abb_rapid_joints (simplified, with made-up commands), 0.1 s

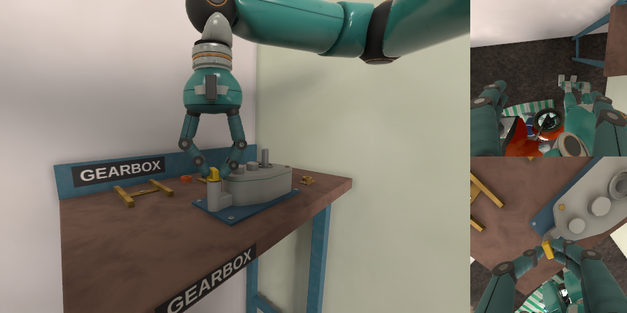R joints 106 76 -65 123 98 -91 -167, 436 -194 79, 1 0 -100, -51 -86 0, 11, tips 0 -15 146, 12 12 147, -12 15 148. L joints 38 139 17 99 -38 102 -61, 366 329 345, 0 0 -100, 0 -100 0, 126, tips 0 75 145, 12 -74 147, -12 -74 147. Torso joints 367. Base. Head -34 10. Camera 169 -52 147, 81 -56 -17, -57 -82 0
T_ROB_R: MoveAbsJ [105.6,76.0,-65.1,122.7,97.8,-91.3,-167.3], v10, fine, tool0;
T_ROB_R: g_MoveTo 11.0;
T_ROB_R: Set_thumb [0.0,-14.5,146.3];
T_ROB_R: Set_index [11.5,11.7,147.0];
T_ROB_R: Set_middle [-11.5,15.4,147.7];
T_ROB_L: MoveAbsJ [37.6,139.0,16.7,99.1,-38.2,102.2,-60.7], v10, fine, tool0;
T_ROB_L: g_MoveTo 126.1;
T_ROB_L: Set_thumb [0.0,75.1,145.4];
T_ROB_L: Set_index [11.5,-74.1,146.5];
T_ROB_L: Set_middle [-11.5,-74.1,146.5];
Set_torso [367.0];
Set_base [0.0,0.0,0.0];
Set_head [-34.4,9.5];

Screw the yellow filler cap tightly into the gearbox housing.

T_ROB_R: MoveAbsJ [105.6,76.0,-65.1,122.7,97.8,-91.3,-166.3], v10, fine, tool0;
T_ROB_R: g_MoveTo 7.0;
T_ROB_R: Set_thumb [0.0,-13.9,145.8];
T_ROB_R: Set_index [11.5,5.7,147.0];
T_ROB_R: Set_middle [-11.5,14.4,147.2];
T_ROB_L: MoveAbsJ [37.6,139.1,16.7,99.0,-38.2,102.1,-60.7], v10, fine, tool0;
